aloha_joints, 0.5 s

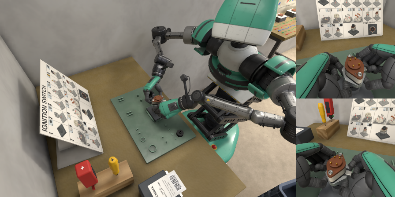R joints 83 59 -70 127 52 -50 88, 532 -40 69, 4 63 -78, 100 -2 4, 1, tips 18 36 105, 18 58 108, 6 44 74, -10 40 66, -21 39 59. L joints 127 47 -115 123 49 -37 113, 533 -10 69, 2 -61 -80, -100 2 -4, 1, tips 17 -36 105, 18 -59 109, 6 -44 74, -10 -40 66, -21 -39 59. Torso joints 129. Base. Camera 853 441 745, -33 -58 -74, -87 49 0
[2.222, 0.812, -2.015, 2.150, 0.855, -0.645, 1.979, 0.01, 0.017, -0.036, 0.105, 0.018, -0.059, 0.109, 0.006, -0.044, 0.074, -0.010, -0.040, 0.066, -0.021, -0.039, 0.059, 1.457, 1.027, -1.222, 2.209, 0.910, -0.879, 1.531, 0.01, 0.018, 0.036, 0.105, 0.018, 0.058, 0.108, 0.006, 0.044, 0.074, -0.010, 0.040, 0.066, -0.021, 0.039, 0.059, 0.129, 0.000, 0.000, 0.000]

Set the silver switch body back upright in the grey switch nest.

[2.227, 0.819, -2.018, 2.156, 0.867, -0.637, 1.963, 0.00, 0.018, -0.036, 0.105, 0.018, -0.059, 0.108, 0.006, -0.044, 0.074, -0.010, -0.040, 0.065, -0.021, -0.039, 0.059, 1.459, 1.023, -1.221, 2.219, 0.899, -0.902, 1.547, 0.00, 0.018, 0.036, 0.105, 0.018, 0.058, 0.108, 0.006, 0.044, 0.074, -0.010, 0.040, 0.067, -0.021, 0.039, 0.059, 0.129, 0.000, 0.000, 0.000]
